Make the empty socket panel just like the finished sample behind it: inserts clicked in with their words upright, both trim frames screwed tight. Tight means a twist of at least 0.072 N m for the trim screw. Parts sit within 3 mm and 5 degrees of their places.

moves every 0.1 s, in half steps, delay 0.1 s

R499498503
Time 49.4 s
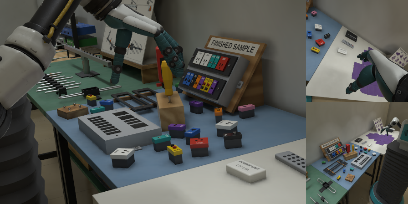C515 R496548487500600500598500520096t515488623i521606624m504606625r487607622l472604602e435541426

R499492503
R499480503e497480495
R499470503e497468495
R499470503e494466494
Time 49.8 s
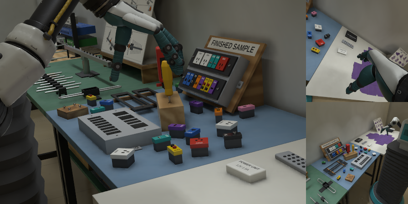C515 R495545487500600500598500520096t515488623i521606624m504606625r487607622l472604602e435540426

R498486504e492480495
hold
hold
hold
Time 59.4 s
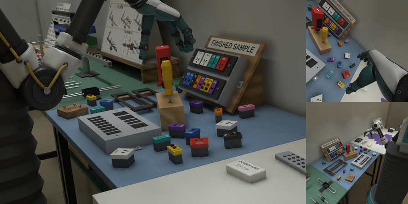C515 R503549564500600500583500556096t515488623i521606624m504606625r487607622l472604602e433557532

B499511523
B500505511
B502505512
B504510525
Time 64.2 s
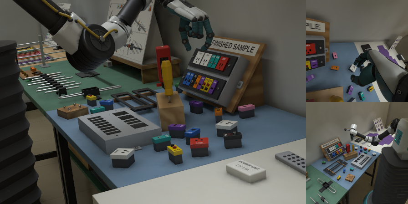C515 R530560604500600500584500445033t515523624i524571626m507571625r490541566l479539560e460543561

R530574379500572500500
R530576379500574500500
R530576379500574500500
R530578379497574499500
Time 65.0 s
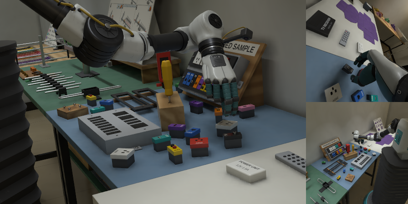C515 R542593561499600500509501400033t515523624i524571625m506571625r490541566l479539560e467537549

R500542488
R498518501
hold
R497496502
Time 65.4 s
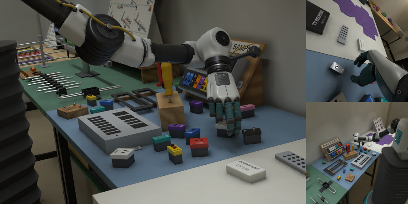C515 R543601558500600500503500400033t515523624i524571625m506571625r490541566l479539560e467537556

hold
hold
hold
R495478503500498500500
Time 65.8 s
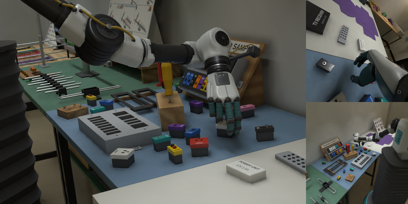C515 R543601558500600500503500400033t515523624i524571625m506571625r490541566l479539560e466538555

R490458506500492500500
R477446512500478500500
R464450517500464500500
R451460527500450500500
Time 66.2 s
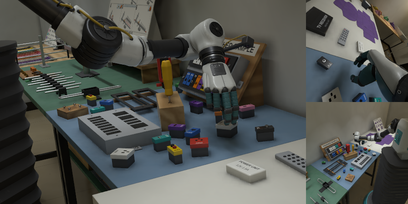C515 R539593561500600500517500402033t515523624i524571625m506571625r490541566l479539560e465539544

R440478536500438500500
R432492541501428502500
R428500543501424502500
R436514541501432502500
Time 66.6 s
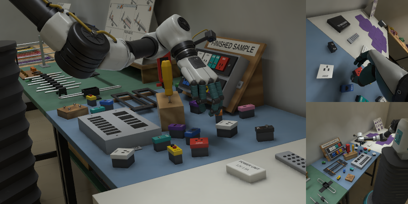C515 R526590568500600500561500421033t515523624i524571625m506571625r490541566l479539560e458539526

R448536534501444502500
R465550523501462502500
R480546514502478499500
R492532507
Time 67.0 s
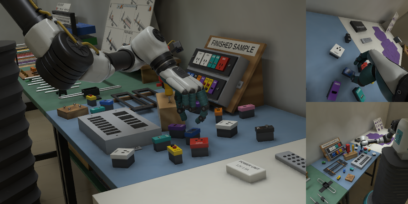C515 R518599573500600500581500442033t515523624i524571625m506571625r490541566l479539560e449544523

hold
R498502501
hold
hold
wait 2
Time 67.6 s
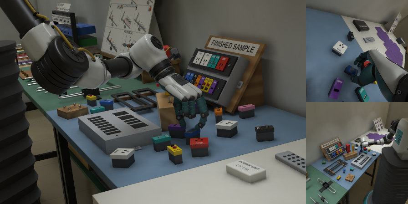C515 R518601573500600501582500442033t515523624i524571625m506571625r490541566l479539560e448545523

R499496503
R502496503
hold
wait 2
R498506501498500501500
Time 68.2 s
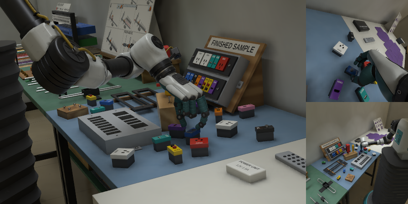C515 R519601574500600501582500442033t515523624i524571625m506571625r490541566l479539560e448545524

R498514501
R498520501
R498518501
R498510501
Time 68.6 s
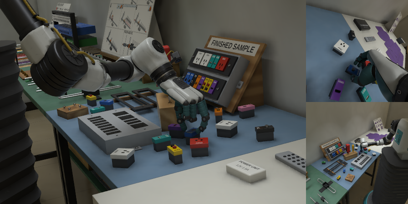C515 R519605574500600500582500442033t515523624i524571625m506571625r490541566l479539560e447547526

R499502503
hold
hold
hold
Rt500511500i500488500m500489500
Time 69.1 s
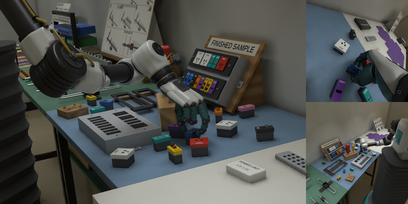C515 R519605574500600500582500442033t515523624i524571625m506571625r490541566l479539560e446548526

hold
Rt500503500i500498500m500499500
Rt501508498i499498499m500499499r500500499l500500499
Rt501515495i499495497m500495497r500500497l501500497
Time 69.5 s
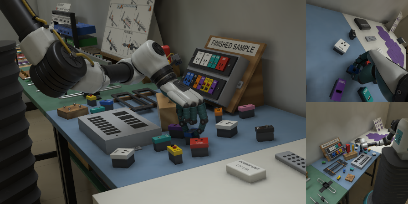C515 R519605574500600500582500442020t515530625i524565626m506566625r490541566l479539560e446548526

Rt502517494i499491497m500492497
R498486501t501515495r500500497l501500497
R498468501i498490497m499492497r500500497l501500497
R493440504500494500500r500500497
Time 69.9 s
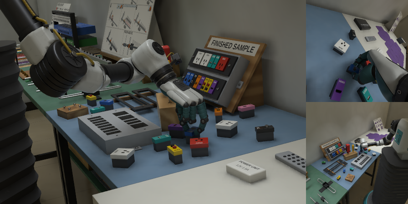C515 R519603574500600500582500442018t515532624i524564625m506565625r490540562l479539556e447547525

R485416509500482500500r500500497l500500498
R467418520500464500500
R448444534500446500500t502515495r500501497l500500498
R434472542498432501500
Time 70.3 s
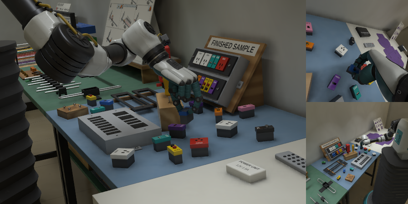C515 R513589577500600500593500462017t515532624i523564625m506564625r490541559l479539554e453536514

R428490548498426501500
R428496548500424500500r499501498l500501499
R428498548501424502500
R428500548501422502500
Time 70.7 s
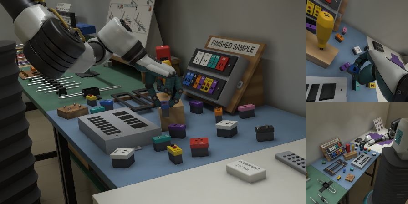C515 R499587586500600499599500514017t515531624i523564625m506564625r490542557l479540552e449533506

R428500548501422502500t501515495r500502499l500501499
R428500548500422500500
R428498551500422500500
R428498551501422502500
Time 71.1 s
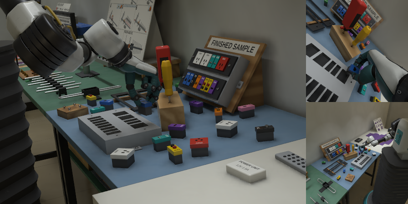C515 R484587595501600499577500564018t515531624i523564625m506564625r490543556l478541551e446532502

R428500548501424502500
R430500550501424502500
R428500551501422502500
R428500551501422502500
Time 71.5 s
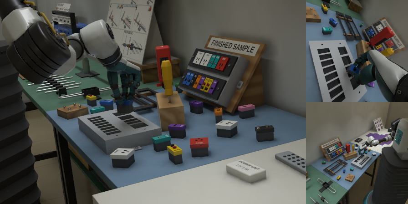C515 R472587603501600499540500592018t515531624i523564625m506564625r490543556l478541551e443534503

R430500550501424502500
R431504549501424502500i499492498l500501500
R433510548501426502500
R440520541499438503500
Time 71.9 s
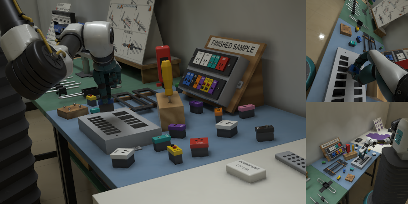C515 R456589613501600500482500598018t515531624i523564625m506564625r490544556l478542551e436548515

R458528530499456503500
R475526520499474503500
R489514509500488500500
hold
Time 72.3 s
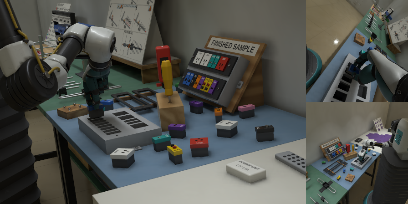C515 R450593617500600500461500592018t515532624i523564625m506564625r490544556l478542551e429555525

R498498501500500500500
hold
R499498503
R499500503501500502500
R500504500502502503500
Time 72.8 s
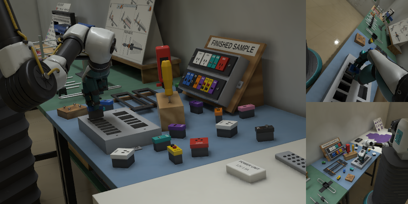C515 R450594617500600500461500592018t515532624i523564625m506564625r490544556l478542551e429555525

hold
R498504501
R497506502
R497512502
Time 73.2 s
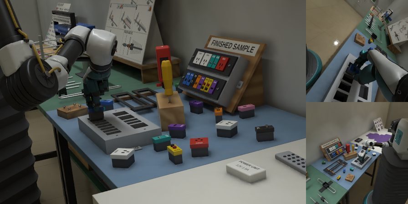C515 R450595617499600501461498592018t515532624i523564625m506564625r490544556l478542551e429554524

R498524501
R499534503
R498526501t500515495m500492497
hold
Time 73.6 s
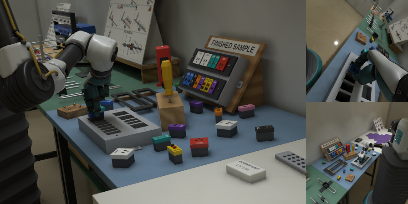C515 R450600617499600501461498592018t515532624i523564625m506564625r490544556l478542551e426556525

hold
hold
R499500503t500508498i500496499m500496499
Rt501500500i500499500m500499500
R499496503t500498500i500502500m500502500
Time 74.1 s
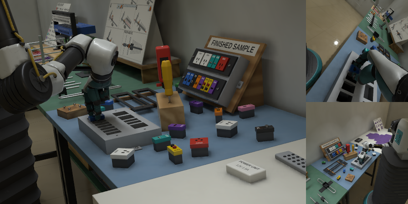C515 R450601617499600501461498592018t514531624i523564625m506564625r490544556l478542551e426556525

R498490501t500496500i500504500m500504500
R498476501t500495500i500506500m500506500r500499502l500499501
R500466500t500495500r500498506l501498505
R503474493m500502500r500499504l500499503
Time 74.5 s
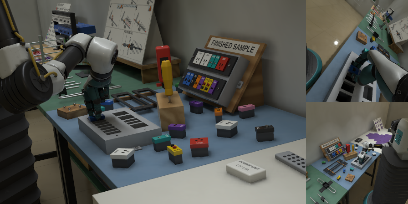C515 R450598617499600501461498592028t514526624i523569625m506570625r490543557l478541552e428555524

R507490484r500497504l501499505
R508498479497500499500t501499500r500498504l501499504
R509502480r500499505
R504508488l500500502
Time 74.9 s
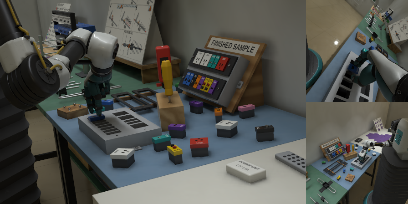C515 R452596614499600501461499592032t514524624i523571626m506571625r490540562l479540557e432552520

R502516496l500500501
R498522501
R498526501
R500526500
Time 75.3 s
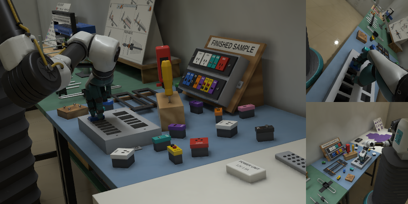C515 R452598613499600501461499592031t515523624i523569625m506569624r490540566l479539559e433551518

R502524496m501502501
Ri501505502m501504502
Ri501506502
Ri501507503m501505503
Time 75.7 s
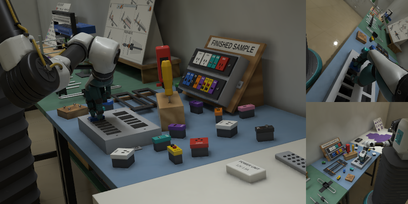C515 R452599613498600503461497592029t515523624i523567624m506568624r490540566l479539559e433551518

R501508495493500497500t500488500i501521502m501519502
R501482495i500524501m500522502
R503466501i500525500m500522501
R508460509497502499500i500507499m500507499
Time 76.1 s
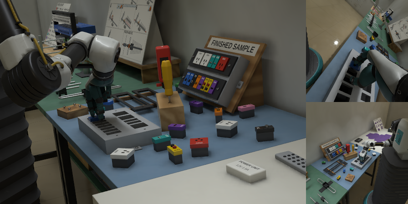C515 R452598612499600501461499592052t515515624i524582626m507582626r490540566l479539559e434550518

R522456513498506501500i500495500m500496499
R539442518498512501500i500491501m500492500
R560418529499516498500i500494500
R576402536497520499500i500497500
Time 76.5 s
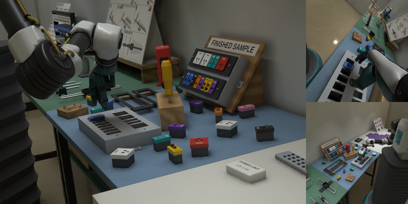C515 R458587615499600500467500594058t515511624i524584626m507584625r490540566l479539559e449542518

R586392537498522501500
R592388536498524501500
R595388534498524501500
R599392532498526501500
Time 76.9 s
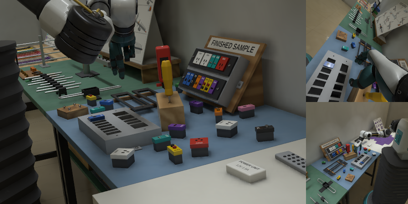C515 R476566621499600498481501598056t515511624i524582625m507583626r490540566l479539559e470522522

R602406525498528501500
R605426516498528501500
R613456502497530499500
R617492485498532497500
